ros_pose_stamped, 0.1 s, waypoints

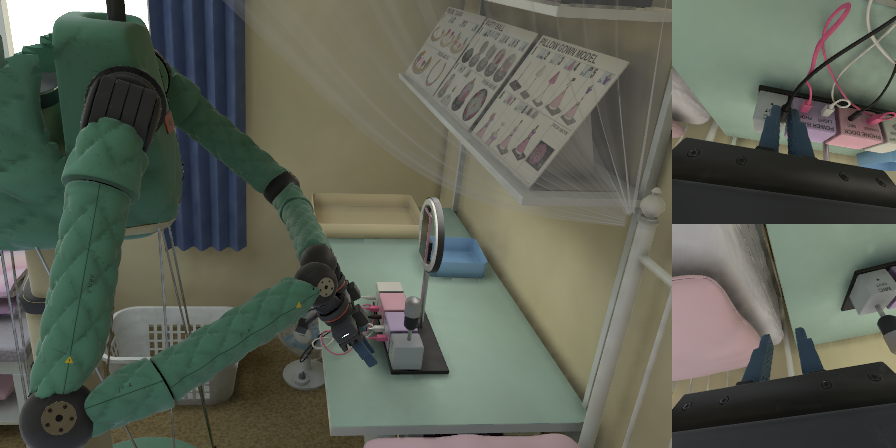R 551 -421 194, 57 -8 -82, 13 99 0, 30. L 596 -191 115, 53 -8 -85, 16 99 1, 11. Base. Camera 213 -1445 959, 22 89 -40, 98 -22 5
right_pose: {position: {x: 0.5514, y: -0.4214, z: 0.1944}, orientation: {x: 0.061, y: 0.951, z: -0.020, w: 0.302}}
right_gripper: {position: 0.0297}
left_pose: {position: {x: 0.5962, y: -0.1910, z: 0.1148}, orientation: {x: 0.080, y: 0.957, z: -0.019, w: 0.277}}
left_gripper: {position: 0.0107}
base: {forward: 0.0000, left: 0.0000, turn_left: 0.000}

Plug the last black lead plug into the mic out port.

right_pose: {position: {x: 0.5515, y: -0.4207, z: 0.1946}, orientation: {x: 0.058, y: 0.952, z: -0.019, w: 0.301}}
left_pose: {position: {x: 0.6030, y: -0.2033, z: 0.0976}, orientation: {x: 0.102, y: 0.955, z: -0.028, w: 0.278}}
left_gripper: {position: 0.0000}
base: {forward: -0.0001, left: -0.0001, turn_left: 0.000}
